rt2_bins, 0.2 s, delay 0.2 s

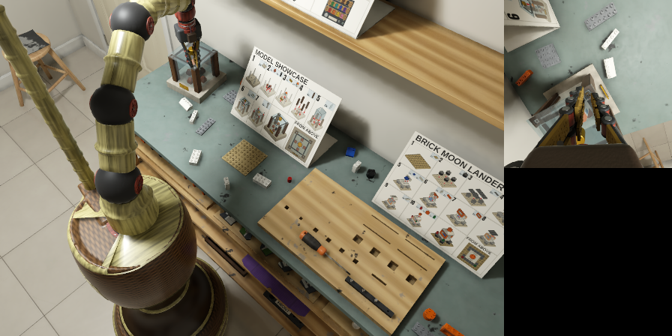R 558 455 188, 1 0 -100, -98 20 -1, 15. Base. Camera -65 -753 1298, 35 47 -81, 79 -61 -1

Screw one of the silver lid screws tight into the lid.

0 126 128 130 127 129 194 226 128 128 128
